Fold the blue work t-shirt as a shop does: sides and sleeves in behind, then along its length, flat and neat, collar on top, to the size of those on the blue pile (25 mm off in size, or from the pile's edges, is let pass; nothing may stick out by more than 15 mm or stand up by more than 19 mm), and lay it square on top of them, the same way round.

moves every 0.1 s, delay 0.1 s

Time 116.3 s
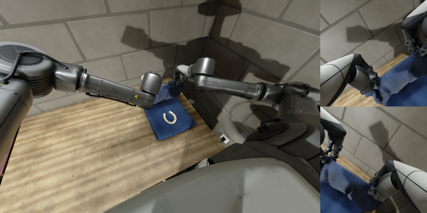C552 R526619394483597514454479586001t516536634i526553635m507554637r489552631e623577320 L488619377501597523533521408001t516464635i525448635m507445637r489448631e420541308 E476552

R503508489t506545476 L503508489t507453475
R503508489t506545476e504502494 L504508489t507453475
R504508489t506545476 L504508489t507453475
R504508489t506545476 L504508489t507453475e506505502
R504508489t506545476 L503508489t507453475
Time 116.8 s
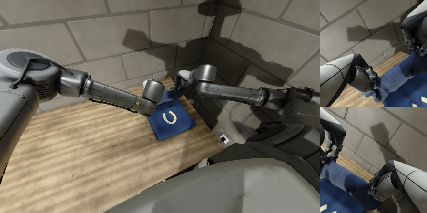C552 R528624389483597514454479587001t516536634i526553635m507554637r489552631e625579316 L491624372501597523533521408001t516464635i525448635m507445637r489448631e421545309 E476552

R503508489t506545476 L503508489t507453475
R503508490t506545476 L503509489t507453475
R503508490t506545476 L503508490t507453475
R504508489t506545476 L504508489t507453475
R504509489499500500500t506545476 L504508489t507453475
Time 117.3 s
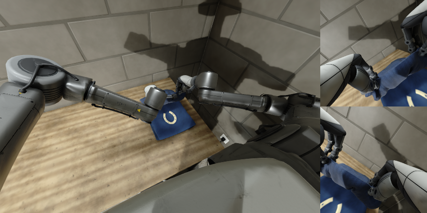C552 R530629384483597514454479586001t516536634i526553635m507554637r489552631e627582311 L493630367501597523533521408001t516464635i525448635m507445637r489448631e422548309 E476552

R504508489t506545476 L504508489499500500500t507453475
R504508490t506545476 L503508490t507453475e505504501
R503508490t506545476 L503508490t507453475
R503508489t506545476 L503508489t507453475
R503507489t506545476 L504508489t507453475
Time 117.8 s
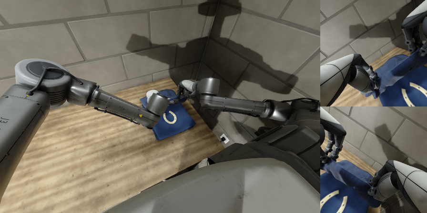C552 R532634379483598513454480587001t516536634i526553635m507554637r489552631e630584307 L495634362501598522533520408001t516464635i525448635m507445637r489448631e424551309 E476552

R504508490t506545476 L503509489t507453475
R503508491t506545476 L503508490t507453475
R503508491499501499500t506545476 L503507491499500499500t507453475
R502506492t506545476 L502505493t507453475
R502504494t506545476 L501504494t507453475
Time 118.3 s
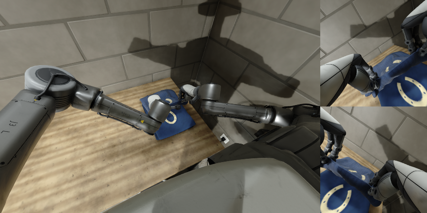C552 R534638375484598513454481587001t516536634i526553635m507554637r489552631e631586302 L497638358502598521533519408001t516464635i525448635m507445637r489448631e425555309 E476552

R501502496t506545476 L501502495t507453475
Rt506545476 Lt507453475
Rt506545476 Lt507453475
Rt506545476 L499499499t507453475
Rt506545476 Lt507453475
Rt506545476 Lt507453475
Rt506545476 Lt507453475
Rt506545476 L499499499t507453475
Rt506545476 Lt507453475
Rt506545476 Lt507453475
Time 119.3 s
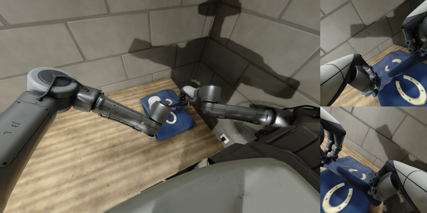C552 R535640374484598513455481587001t516536634i526553635m507554637r489552631e631587301 L497640357502598521533519408001t516464635i525448635m507445637r489448631e425557309 E476552

Rt506545476 Lt507453475
Rt506545476 Lt507453475
Rt506545476 Lt507453475
Rt506545476 Lt507453475
Rt506545476 Lt507453475
Rt506545476 Lt507453475
Rt506545476 Lt507453475
Rt506545476 Lt507453475
Rt506545476 Lt507453475
Rt506545476 Lt507453475
Rt506545476 Lt507453475
Rt506545476 Lt507453475
Rt506545476 Lt507453475
Rt506545476 Lt507453475
Rt506545476 Lt507453475
Rt506545476 Lt507453475
Rt506545476 Lt507453475
Rt506545476 Lt507453475
Rt506545476 Lt507453475
Rt506545476 Lt507453475
Rt506545476 Lt507453475
Rt506545476 Lt507453475
Rt506545476 Lt507453475
Rt506545476 Lt507453475
Rt506545476 Lt507453475
Rt506545476 Lt507453475
Rt506545476 Lt507453475
Rt506545476 Lt507453475
Rt506545476 Lt507453475
Rt506545476 Lt507453475
Rt506545476 Lt507453475
Rt506545476 Lt507453475
Rt506545476 Lt507453475
Rt506545476 Lt507453475
Rt506545476 Lt507453475
Rt506545476 Lt507453475
Rt506545476 Lt507453475
Rt506545476 Lt507453475
Rt506545476 Lt507453475
Rt506545476 Lt507453475
Rt506545476 Lt507453475
Rt506545476 Lt507453475
Rt506545476 Lt507453475
Rt506545476 Lt507453475
Rt506545476 Lt507453475
Rt506545476 Lt507453475
Rt506545476 Lt507453475
R500499498t506545476 Lt507453475
R500500497t506545476 L500501498t507453475e504498501
R500502496t506545476 L501503496t507453475e505499501
R501504494t506545476 L502504494t507453475e503504500
R502506493t506545476 L502506493t507453475
R502507492t506545476 L502507492t507453475
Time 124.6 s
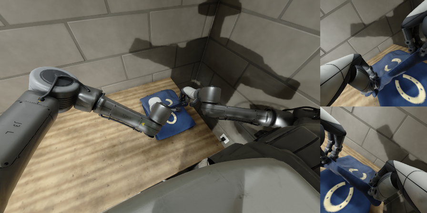C552 R535641373484598513455481587001t516536634i526553635m507554637r489552631e631588300 L498641356502598521533519408001t516464635i525448635m507445637r489448631e426557309 E476552

R502508492t506545476 L502508492t507453475
R503508492t506545476 L503508492t507453475
R503509491499500500500t506545476 L503508491t507453475
R503508491t506545476 L503508491t507453475
R503508491t506545476 L503508491499501500500t507453475
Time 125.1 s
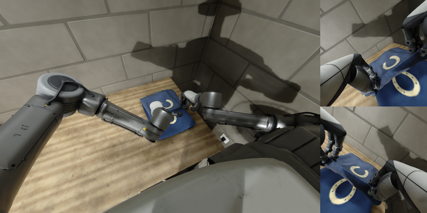C552 R537646369484598512454482587001t516536634i526553635m507554637r489552631e632591296 L499646353502598521533519408001t516464635i525448635m507445637r489448631e428561309 E476552

R503508491t506545476 L503507491t507453475e505504500
R502507491t506545476 L503507491t507453475e506504500
R502507490500500499500t506545476 L503507491t507453475
R503507490499500499500t506545476 L503508491t507453475
R503507491t506545476 L503507490500500499500t507453475
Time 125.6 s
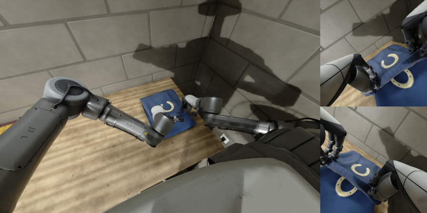C552 R538650365484598512454482587001t516536634i526553635m507554637r489551631e633593291 L501650349502598520533518407001t516464635i525448635m507445637r489448631e430565309 E476552

R503507491t506545476 L503507490t507453475
R503507490t506545476 L503507490499500500500t507453475
R503506490t506545476 L503507490t507453475
R503506490t506545476e502499495 L504507490t507453475
R503507490t506545476e502499495 L503506490t507453475
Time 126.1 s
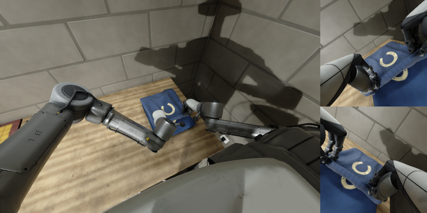C552 R540655361484598511454483587001t516536634i526553635m507554637r489551631e634595287 L503655344502598519533517407001t516464635i525448635m507445637r489448631e432569308 E476552

R504507490499500499500t506545476e502501493 L503506490t507453475
R504506489t506545476e501502492 L504506490499500499500t507453475e501514496
R503505489t506545476 L504506490t507453475e499518494
R503505489t506545476 L503505489t507453475e499516495
R504504489499500500500t506545476 L504505489t507453475
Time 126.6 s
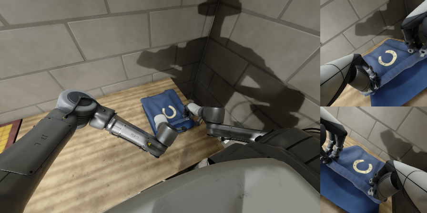C552 R542659356485598510454484587001t516536634i526553635m507554637r489551631e634595282 L505659340503598518534516407001t516464635i525448635m507445637r489448631e432575306 E476552

R504503490t506545476 L504504489499500500500t507453475
R504503490499500499500t506545476 L503503490t507453475
R502503491t506545476 L503502491499501499500t507453475
R501501493t506545476 L502501493t507453475
R501500495499500500500t506545476 L501501495499500500500t507453475
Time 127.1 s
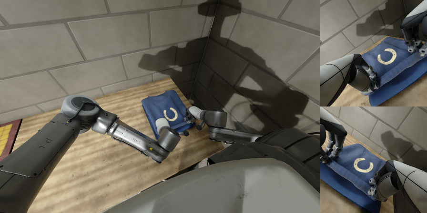C552 R544661351486599509454485587001t516536634i526553635m507554637r489551631e636595279 L507661335504599517533515407001t516464635i525448635m507445637r489448631e433579305 E476552

Rt506545476 Lt507453475
R500500498t506545476 Lt507453475
Rt506545476 Lt507453475
Rt506545476 Lt507453475
Rt506545476 Lt507453475
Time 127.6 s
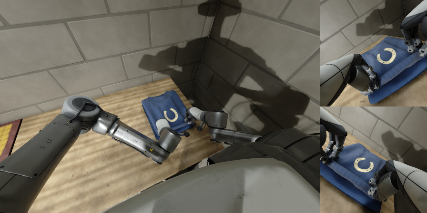C552 R545661350486599508454486587001t516536634i526553635m507554637r489551631e636595278 L508661334503599516534514407001t516464635i525448635m507445637r489448631e434580305 E476552

Rt506545476 Lt507453475
Rt506545476 Lt507453475
R500500499t506545476 Lt507453475
Rt506545476 Lt507453475
Rt506545476 Lt507453475
Rt506545476 Lt507453475
Rt506545476 Lt507453475
Rt506545476 Lt507453475
Rt506545476 Lt507453475
Rt506545476 Lt507453475
Rt506545476 Lt507453475
Rt506545476 Lt507453475
Rt506545476 Lt507453475
Rt506545476 Lt507453475
Rt506545476 Lt507453475
Rt506545476 Lt507453475
Rt506545476 Lt507453475
Rt506545476 Lt507453475
R500500498t506545476 L499500498t507453475
R500502497t506545476 L500502497501500500500t507453475
R500503496t506545476 L500503496t507453475
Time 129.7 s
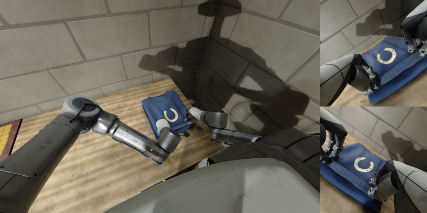C552 R545662350486599508454486587001t516536634i526553635m507554637r489551631e636595278 L508662334503599516534514407001t516464635i525448635m507445637r489448631e434580305 E476552

R500503496501500500500t506545476 L500503496t507453475e501507497
R501504496t506545476 L500503496501501500500t507453475e499512495
R501505496501501501500t506545476 L501504496t507453475e498514494
Rt506545476 Lt507453475e499511495
R501503497t506545476 L500502498500500500500t507453475
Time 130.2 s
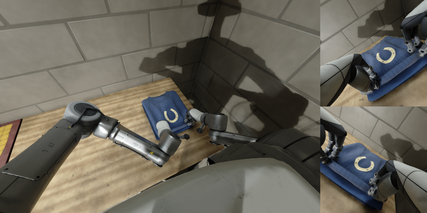C552 R545663349485598510454484587001t516536634i526552635m507554637r489551631e636597275 L508663333503598518533516407001t516464635i525448635m507445637r489448631e433584303 E476552

Rt506545476 Lt507453475
Rt506545476 Lt507453475
Rt506545476 Lt507453475
Rt506545476 Lt507453475
Rt506545476 Lt507453475
Rt506545476 Lt507453475
Rt506545476 Lt507453475
Rt506545476 Lt507453475
Rt506545476 Lt507453475
Rt506545476 Lt507453475
Rt506545476 Lt507453475
Rt506545476 Lt507453475
Rt506545476 Lt507453475
Rt506545476 Lt507453475
Rt506545476 Lt507453475
Rt506545476 Lt507453475
Rt506545476 Lt507453475
Rt506545476 Lt507453475
Rt506545476 Lt507453475
Rt506545476 Lt507453475
Rt506545476 Lt507453475
Rt506545476 Lt507453475
Rt506545476 Lt507453475
Rt506545476 Lt507453475
Rt506545476 Lt507453475
Rt506545476 Lt507453475
Rt506545476 Lt507453475
Rt506545476 Lt507453475
Rt506545476 Lt507453475
Rt506545476 Lt507453475
Rt506545476 Lt507453475
Rt506545476 Lt507453475
Rt506545476 Lt507453475
Rt506545476 Lt507453475
Rt506545476 Lt507453475
Rt506545476 Lt507453475
Rt506545476 Lt507453475
Rt506545476 Lt507453475
Rt506545476 Lt507453475
Rt506545476 Lt507453475
Rt506545476 Lt507453475
Rt506545476 Lt507453475
Rt506545476 Lt507453475
Rt506545476 Lt507453475
Rt506545476 Lt507453475
Rt506545476 Lt507453475
Rt506545476 Lt507453475
Rt506545476 Lt507453475
Rt506545476 Lt507453475
Rt506545476 Lt507453475
Rt506545476 Lt507453475
Rt506545476 Lt507453475
Rt506545476 Lt507453475
Rt506545476 Lt507453475
Rt506545476 Lt507453475
Rt506545476 Lt507453475
Rt506545476 Lt507453475
Rt506545476 Lt507453475
Rt506545476 Lt507453475
Rt506545476 Lt507453475
Rt506545476 Lt507453475
Rt506545476 Lt507453475
Rt506545476 Lt507453475
Rt506545476 Lt507453475
Rt506545476 Lt507453475
Rt506545476 Lt507453475
Rt506545476 Lt507453475
Rt506545476 Lt507453475
Rt506545476 Lt507453475
Rt506545476 Lt507453475
Rt506545476 Lt507453475
Rt506545476 Lt507453475
Rt506545476 Lt507453475
Rt506545476 Lt507453475
Rt506545476 Lt507453475
Rt506545476 Lt507453475
Rt506545476 Lt507453475
Rt506545476 Lt507453475
Rt506545476 Lt507453475
Rt506544478i492476487m498484491 Lt506454476i492524487
R500500498t504534485i495486493m499493494r499507501 L500499498t504465485i496513493m498508494r500494501
R500498498t500509497i499507500m500511500r500512501 L500497498t500491496i500493500m499490499r500488501
R500498498500500500500t498490500i500520501m499516499r500522501 L500497498t498510499i501477501m499484499r500477501
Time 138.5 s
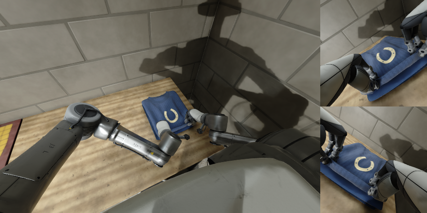C552 R545663349485598510454484587002t516536634i526553635m507555637r489552631e636597275 L508663333503598518533516407002t516464635i526448635m507444637r489447631e433586302 E476552

R500497498t498486500i498523499m499520499r500519500 L500496498t498514499i498477500m500480499r500480500
R500497498t497483501i498520499m499516499r500512499 Lt497517500i498480499m500485499r500488499
R500497497t499494500i499508499m500508499r500507499 L500498497t499507500i498493499m500493499r500495499
R500497497i500501500m500501500 L500498496t500501501i499499500m500499500
R501498496 L501498495i500502501
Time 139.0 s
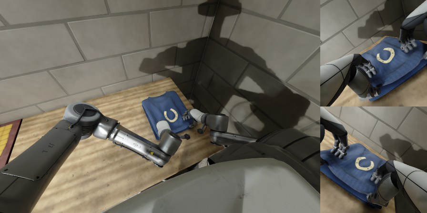C552 R545662348485598510454484587040t514523634i524579635m506578635r489575631e636596274 L508662332503598518533515407039t514477633i525421635m506422635r489424631e433585302 E476552

R501498495t500501500i500498500 L501498496t501493500i500501500r500502500
R501498495r500500501 L501498496t501487498i500504499m500502500r500504500
R501498495499500499500 L501498495t500501500i500501500m500501500r500499500
R501498495498500499500 L501498495499500500500r500498500
R501498495498500499500 L502498495498500499500t499507501
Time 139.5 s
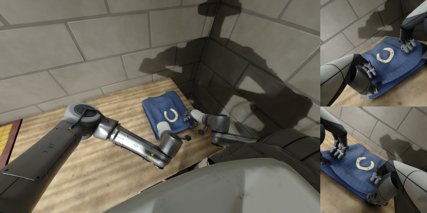C552 R546662346485598509454485588036t514524634i525577635m506577635r489578632e637595273 L509662330503598517533515407028t516468633i525425635m506424635r489425631e433586302 E476552

R502498494498500499500 L502498494497500499500
R502497494497500498500 L501497493497500499500
R502496494496500498500 L501496494496500499500
R501493495496500498500 L501493495496500498500
R500490497496500498500 L501490497496500498500e497492503
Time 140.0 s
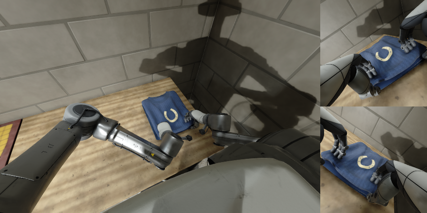C552 R547661344488599504454491588036t514524634i525577635m506577635r489578632e638591276 L510660328505599512533510406035t514475634i525424636m506424635r489423631e432586302 E476552

R499484499496500497500 L499484499495500498500e495487505
R498478502496500497500 L498478503495500499500
R496473507496500498500 L496474507496500499500
R495473509e501473527 L495474509498500499500
R496482506e501482517 L497482505
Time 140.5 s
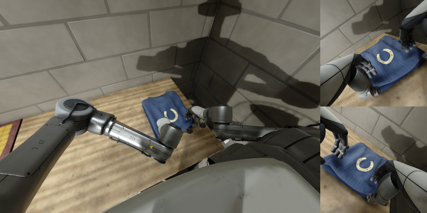C552 R547652345492600497454499589036t514524634i525577635m506577635r489578632e640582285 L510651329508600504534501406035t514475634i525424636m506424635r489423631e428580304 E476552

Re500493506
hold
R500499498
hold
hold
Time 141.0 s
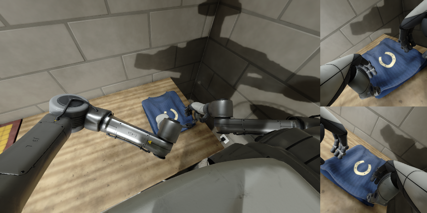C552 R546648346492600496454500589036t514524634i525577635m506577635r489578632e640577290 L509647330508600503534500406035t514475634i525424636m506424635r489423631e427577305 E476552

L499500500
hold
hold
hold
Lt500498500i500495500m500499501
Lt503483500i502476500m500485504r500494501
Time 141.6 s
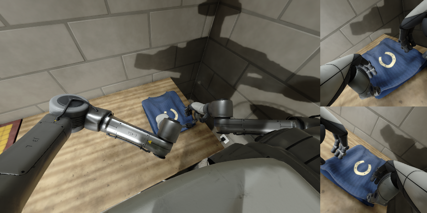C552 R546648346492600496454500589036t514524634i525577635m506577635r489578632e640577289 L509648330508600503534500406035t514475634i525424636m506424635r489423631e427577305 E476552

Lt508455492i503451492m500456502r498475502
Lt513434475i504434473m499436491r496450495
Lt513439468i502452474m499435476r494439482
Lt508465477m499460479r495454478
Lt503487489i500490491m499483488r497476484
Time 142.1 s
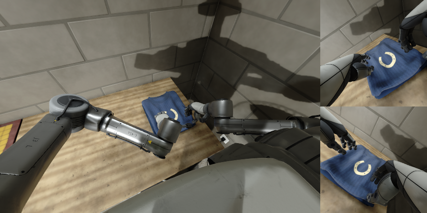C552 R546648346492600496454500589036t514524634i525577635m506577635r489578632e640577289 L509648330508600503534500406038t528405611i529353612m505349624r484363622e427577305 E476552

Lt502494493i500494494m499490490r498489491
Lr499492492
Rt500503500i501505501
Rt503516500i502522501m500514504r500505501 Lr500500499
Rt508544492i503548492m500539503r499525501 Lr500501500
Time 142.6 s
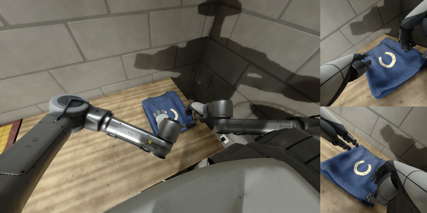C552 R546648346492600496454500589036t515526634i525580636m506577635r489578632e640577289 L509648330508600503534500406040t530396601i529345605m504334610r482346609e427577305 E476552

Rt513567475i503566473m499572486r496549495 Lr499497496
Rt513560470i502551473m499568475r494561482
Rt508537475i500524483m499544475r494546478
Rt503513489i500509491m499517486r496524483
Rt501504496i500505494m499507493r498511491
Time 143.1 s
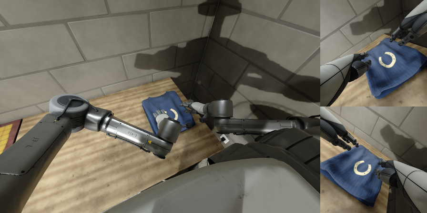C552 R546648346492600496454500589039t529600606i528650610m505661615r482646615e640577289 L509648330508600503534500406040t530395601i529345605m504334610r481347610e427577305 E476552

Rt501504496r499508493
R499499500501499499500r500505495 L497500499500500501500
R497500502502499498500 L493501500500500503500
R496502504504499497500r500500499 L489502501501500505500
R494504507506498497500r500500499 L485504503502500507500
